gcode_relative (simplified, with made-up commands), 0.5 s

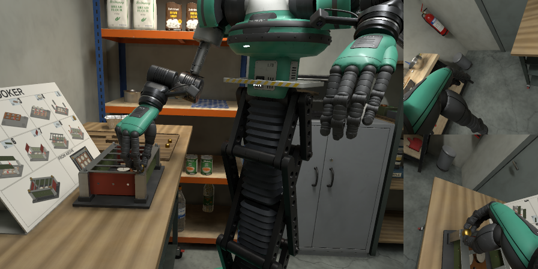R 481 -58 965, 1 -1 -100, 98 21 0, 9, tips 15 34 124, 24 59 126, 6 58 126, -10 43 56, -22 42 51. L 393 337 1113, 0 1 -100, -100 1 0, 96, tips 15 12 123, 21 -106 124, 4 -106 125, -13 -107 122, -28 -104 102. Base. Camera 852 445 1191, -74 -63 -24, -66 75 3

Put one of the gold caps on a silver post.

T1 G91 G1 X0.0 Y0.2 Z-1.8 A0.0 B0.0 C0.0 S0.0
T1 M100 (thumb) -1.2 -13.0 4.5
T1 M100 (index) 1.6 7.3 3.1
T1 M100 (middle) 0.3 4.4 2.0
